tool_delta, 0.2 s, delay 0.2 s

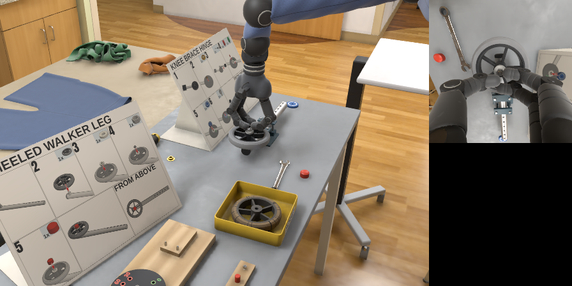R 115 668 1212, 0 100 -1, -84 1 55, 0, tips 0 -11 158, 15 13 160, -15 3 157. Base. Camera 1585, 0 51 86, 100 -1 0

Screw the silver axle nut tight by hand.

R505498500500500521500t500507495i500490496m500500500 B500500500
